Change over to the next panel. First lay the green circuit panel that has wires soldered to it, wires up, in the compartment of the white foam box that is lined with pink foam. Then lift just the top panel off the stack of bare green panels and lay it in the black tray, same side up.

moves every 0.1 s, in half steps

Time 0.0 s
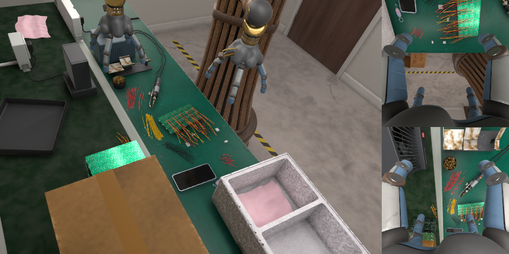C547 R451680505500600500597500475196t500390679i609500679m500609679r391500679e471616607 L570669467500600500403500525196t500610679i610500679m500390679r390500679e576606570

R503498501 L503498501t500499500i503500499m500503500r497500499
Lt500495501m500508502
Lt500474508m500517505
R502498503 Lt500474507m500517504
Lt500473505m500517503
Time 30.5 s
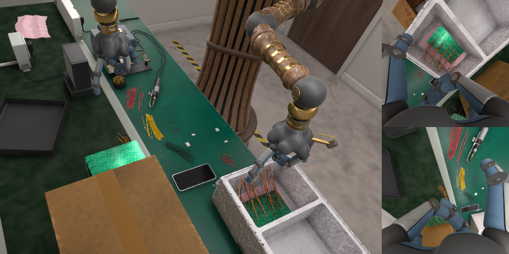C547 R458677463513599493585485449000t500533619i613500678m500496652r387500678e431628569 L597676375507599486543484411000t500466616i609500680m500505642r390500679e583620489

R519492400490522492500m500491488e532508420
R521490399490522492500m500491489e536506422
R522492401490522492500m500491489e539504423
R519492400490522492500t500501501m500491488
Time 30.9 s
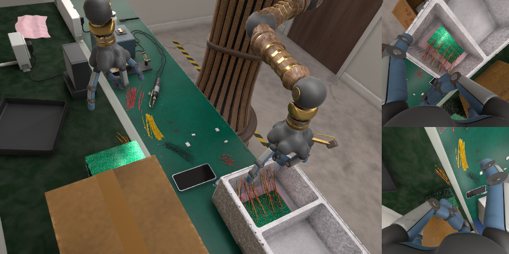C547 R462675440519597486573476436000t500533618i613500678m500494647r387500678e439628552 L597677375507599486543484411000t500466616i609500680m500505642r390500679e583620489

R519492400490522495500
R519492400490522495500m500491488
R520492402490520495500m500492488
R520494402490520495500
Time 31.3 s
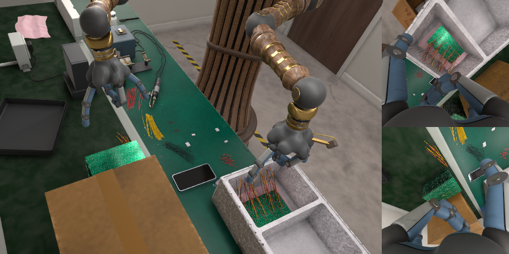C547 R465674417521595477561469427000t500533617i613500678m500494644r387500678e449628536 L597677375507599486543484411000t500466616i609500680m500505642r390500679e583620489

R522498401488522496500m500492488
R520514409488522496500
R517538423489518498500m500492488
R512558445492512498500e546522461
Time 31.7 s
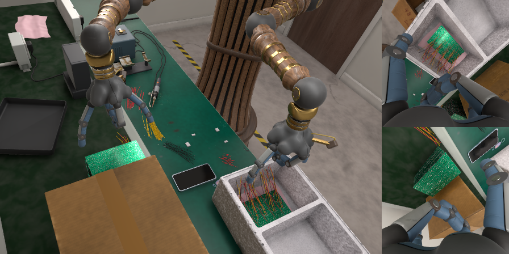C547 R469678396521592468548462421000t500533616i613500678m500494643r387500678e462629522 L597677375507599486543484411000t500466616i609500680m500505642r390500679e583620489

R507570470494508499500
R502564489m500492488
R503546501
R503522505
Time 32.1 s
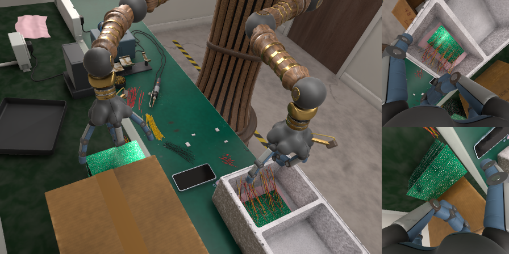C547 R469691391521591465545460420000t500534616i613500678m500494643r387500678e466635520 L597677375507599486543484411000t500466616i609500680m500505642r390500679e583620489

R503506505
R504500502
hold
hold
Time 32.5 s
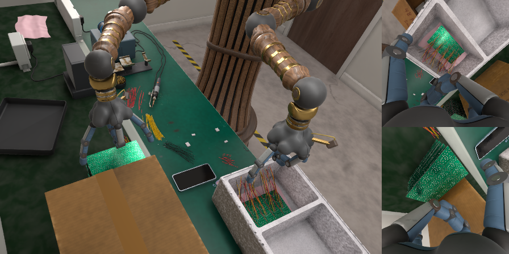C547 R470692391520591465545459420000t500534616i613500678m500494642r387500678e465636520 L597677375507599486543484411000t500466616i609500680m500505642r390500679e583620489

R500508504
R498520504
R496532505498500501500
R496540505
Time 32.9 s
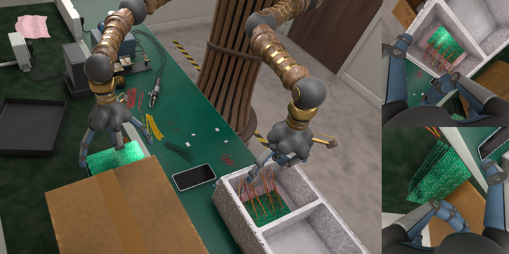C547 R469697391520591465545459421000t500534616i613500678m500494642r387500678e465638521 L597677375507599486543484411000t500466616i609500680m500505642r390500679e583620489

R496540505
R499532503
R502524503
R503514505
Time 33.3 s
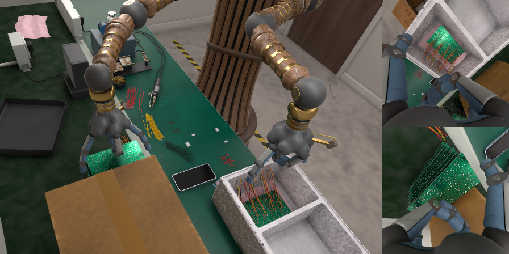C547 R468705391520591464545459421000t500534616i613500678m500494642r387500678e466643521 L597677375507599486543484411000t500466616i609500680m500505642r390500679e583620489

R502506503
R504500502
hold
hold
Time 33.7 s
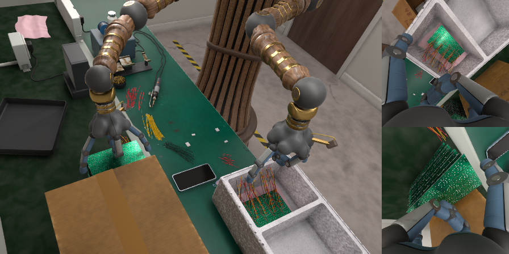C547 R468706392520591464545459421000t500534616i613500678m500494642r387500678e466643521 L597677375507599486543484411000t500466616i609500680m500505642r390500679e583620489

Ri497500500r503500500
Ri487500504r513500504
Ri483500505r517500505
Ri483500505r517500505
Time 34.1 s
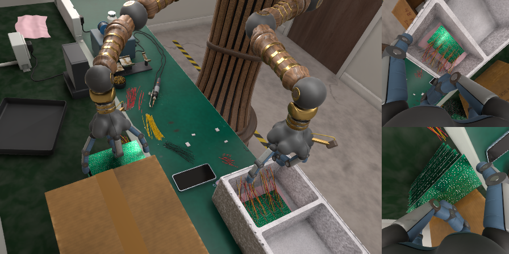C547 R468706392520591464545459421000t500534616i602500681m500494642r398500681e466643521 L597677375507599486543484411000t500466616i609500680m500505642r390500679e583620489

Ri483500504r517500504
Ri483500503r517500503
hold
hold
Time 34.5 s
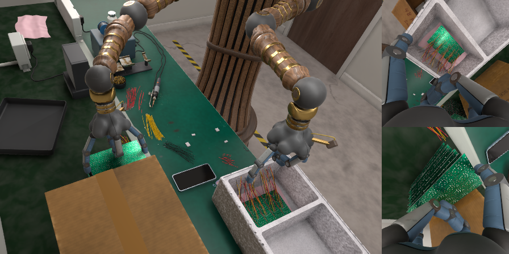C547 R468706392520591464545459421000t500534616i600500682m500494642r400500682e466643521 L597677375507599486543484411000t500466616i609500680m500505642r390500679e583620489

hold
R502486503e510486489
R500470504
R489452512500510500500
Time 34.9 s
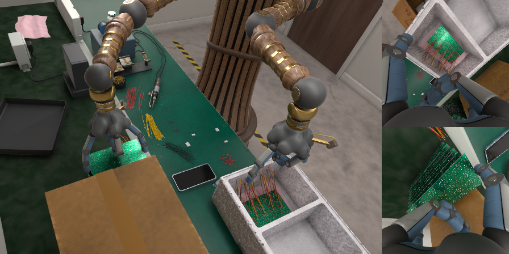C547 R468704392520591464545459421000t500534616i600500682m500494642r400500682e465641522 L597677375507599486543484411000t500466616i609500680m500505642r390500679e583620489

R475446521500520500500
R462462529500528500500
R455486534500532500500
R452500533500534500500e472504530
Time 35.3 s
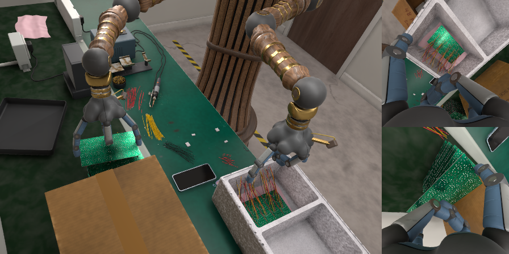C547 R459696397512591461528459413000t500534616i600500682m500494642r400500682e457640529 L597677375507599486543484411000t500466616i609500680m500505642r390500679e583620489

R452502533500536500500e473500529
R452502533500536500500
R452502533500534500500
R454504532500534500500
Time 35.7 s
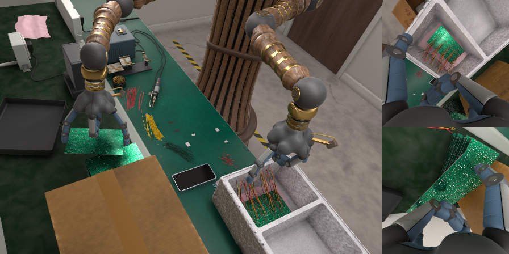C547 R447698404501591459503459409000t500534616i600500682m500494642r400500682e450641538 L597677375507599486543484411000t500466616i609500680m500505642r390500679e583620489

R452504533500536500500
R452504533500536500500
R452504533500536500500e490500514
R454504532500536500500e491498513
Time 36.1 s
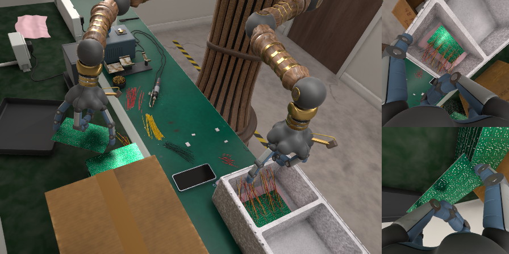C547 R436699411490591460477459412000t500534616i600500682m500494642r400500682e446642544 L597677375507599486543484411000t500466616i609500680m500505642r390500679e583620489

R452502533500536500500e494500509
R452504533500534500500e496502505
R452504533501534502500
R454504532501536502500
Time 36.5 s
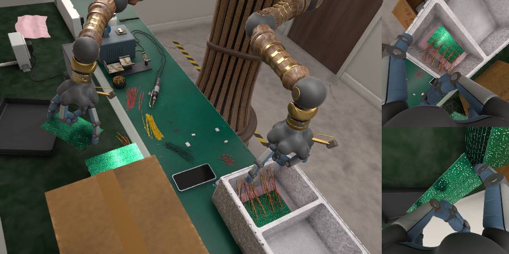C547 R424701418479591465454459421000t500534616i600500682m500494642r400500682e443642548 L597677375507599486543484411000t500466616i609500680m500505642r390500679e583620489

R454502532500536500500
R451502531500536500500
R451502531501536502500e504496495
R453504530501536502500e506496494
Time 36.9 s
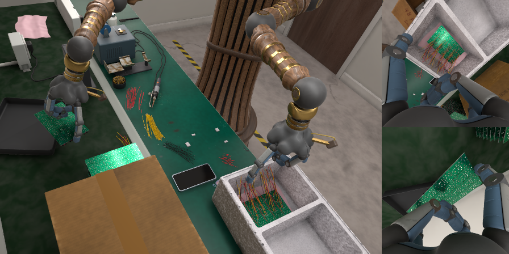C547 R412702425470591472434459437000t500534616i600500682m500494642r400500682e442642550 L597677375507599486543484411000t500466616i609500680m500505642r390500679e583620489

R451502531500536500500e507500488
R454504532500536500500e508502490
R451502531501536502500e510498486
R451502531501536502500e511494481
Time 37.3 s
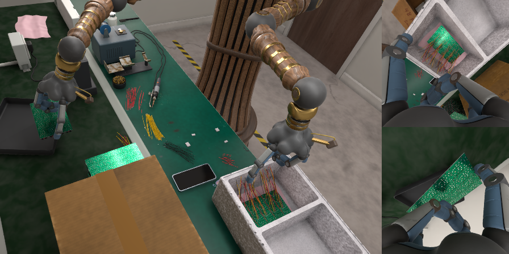C547 R400704432464591481419459458000t500534616i600500682m500494642r400500682e442642549 L597677375507599486543484411000t500466616i609500680m500505642r390500679e583620489

R453502530499536503500
R453506530498534501500
R454512532500534500500
R459528529501530502500
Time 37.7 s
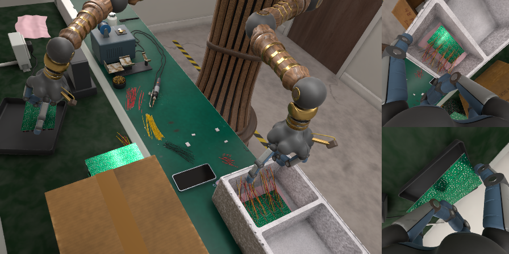C547 R388706439460591492410459482000t500534616i600500682m500494642r400500682e444642547 L597677375507599486543484411000t500466616i609500680m500505642r390500679e583620489

R470544519501524502500
R484542512
R496528505499504503500
R504512502
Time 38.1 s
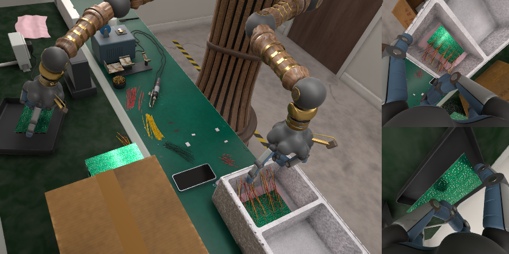C547 R383715442459591497409459493000t500534616i600500682m500494642r400500682e446645544 L597677375507599486543484411000t500466616i609500680m500505642r390500679e583620489

hold
R504496502
hold
hold
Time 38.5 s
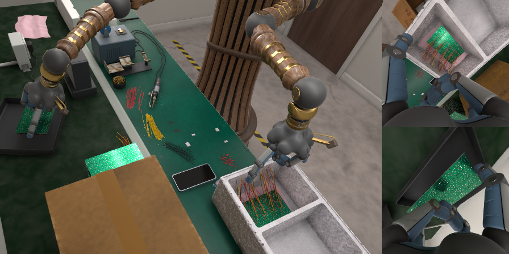C547 R384716442459591497409459493000t500534616i600500682m500494642r400500682e447646544 L597677375507599486543484411000t500466616i609500680m500505642r390500679e583620489

R504504502
R503514501499500498500
R503526501e515504479
R503534501500502500500
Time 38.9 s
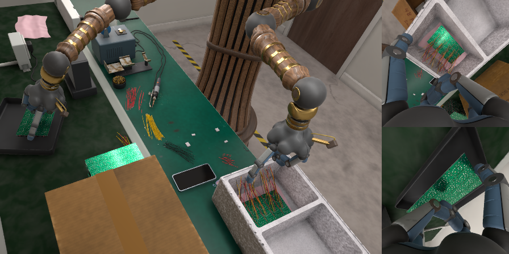C547 R384720441460591497409459493000t500534616i600500682m500494642r400500682e447647543 L597677375507599486543484411000t500466616i609500680m500505642r390500679e583620489

R502534503
R504534502
R504528502
R504520502
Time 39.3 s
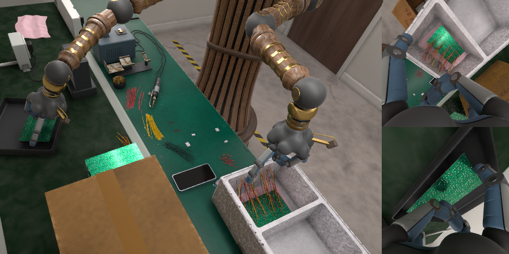C547 R384728441460591497409459494000t500534616i600500682m500494642r400500682e450650541 L597677375507599486543484411000t500466616i609500680m500505642r390500679e583620489

R502514503
R504510502
R504504502
hold
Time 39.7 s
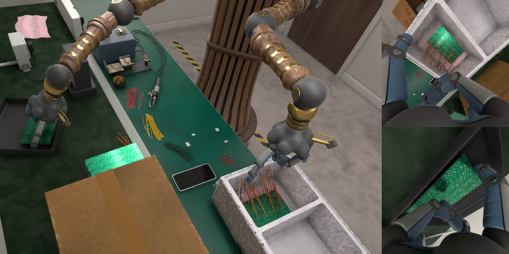C547 R384732441459591497409459494000t500534616i600500682m500494642r400500682e451652540 L597677375507599486543484411000t500466616i609500680m500505642r390500679e583620489

hold
hold
hold
hold
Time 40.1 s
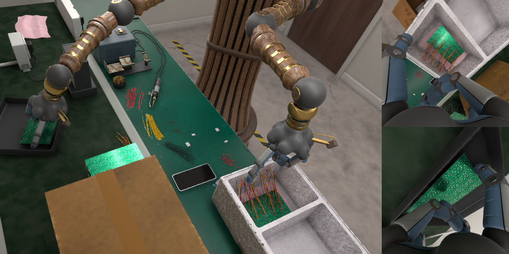C547 R384732441459591497409459494000t500534616i600500682m500494642r400500682e451652541 L597677375507599486543484411000t500466616i609500680m500505642r390500679e583620489

R503496505
hold
hold
hold
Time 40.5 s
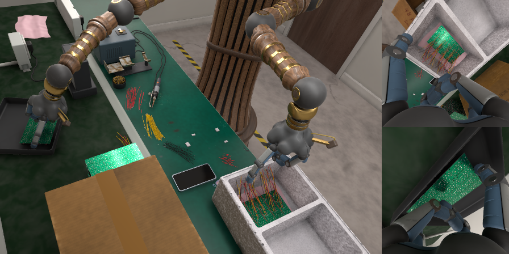C547 R384732442459591497409459494000t500534616i600500682m500494642r400500682e450652541 L597677375507599486543484411000t500466616i609500680m500505642r390500679e583620489

Ri504500500r496500500
Ri503500500r497500500
hold
Ri501500500r499500500
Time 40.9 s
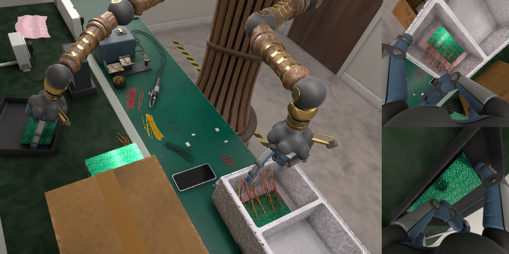C547 R384732442459591497409459494000t500534616i602500682m500494642r397500682e450652541 L597677375507599486543484411000t500466616i609500680m500505642r390500679e583620489

Ri501500499r499500499
Ri501500498r499500498
Ri502500498r498500498
hold
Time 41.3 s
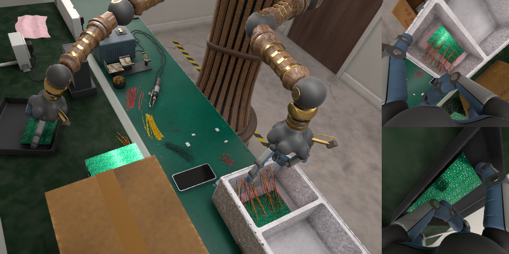C547 R384732442459591497409459494000t500534616i603500680m500494642r397500680e450652541 L597677375507599486543484411000t500466616i609500680m500505642r390500679e583620489

Rr499500499
hold
hold
R504486502
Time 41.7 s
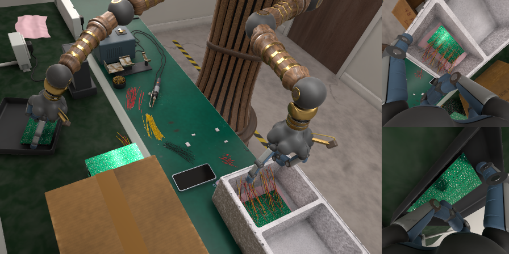C547 R384732442459591497409459494000t500534616i605500679m500494642r396500679e450652541 L597677375507599486543484411000t500466616i609500680m500505642r390500679e583620489

R504472502
R502452503
R503436505
R506422506e490464499
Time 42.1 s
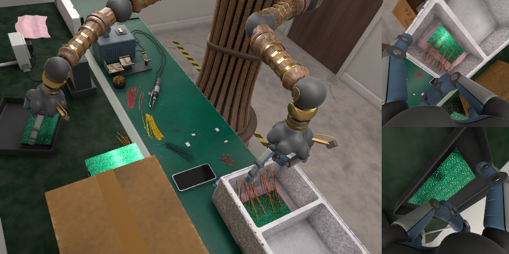C547 R384722442459591497409459494000t500534616i605500679m500494642r396500679e448648543 L597677375507599486543484411000t500466616i609500680m500505642r390500679e583620489

R512418511e485462507
R520414520e480468517
R526416529e477470524
R527424530
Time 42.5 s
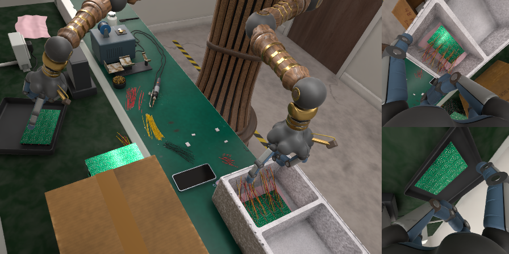C547 R387704446459591497409459494000t500534616i605500679m500494642r396500679e441641551 L597677375507599486543484411000t500466616i609500680m500505642r390500679e583620489

R526438526
R519456519
R513474513
R509488506
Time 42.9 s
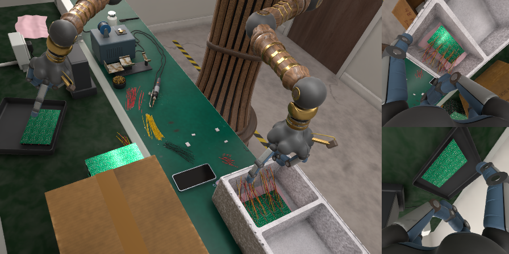C547 R391694450459591497409459494000t500534616i605500679m500494642r396500679e438638556 L597677375507599486543484411000t500466616i609500680m500505642r390500679e583620489

hold
hold
hold
hold
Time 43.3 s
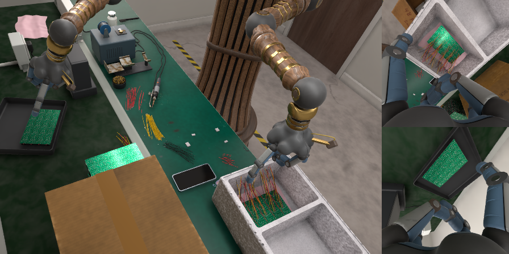C547 R391694450459591497409459494000t500534616i605500679m500494642r396500679e438638556 L597677375507599486543484411000t500466616i609500680m500505642r390500679e583620489

hold
hold
hold
hold
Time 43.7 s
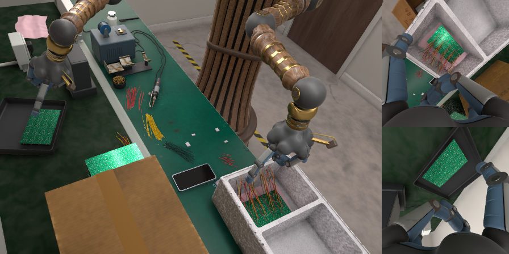C547 R391694450459591497409459494000t500534616i605500679m500494642r396500679e438638556 L597677375507599486543484411000t500466616i609500680m500505642r390500679e583620489

hold
hold
hold
hold
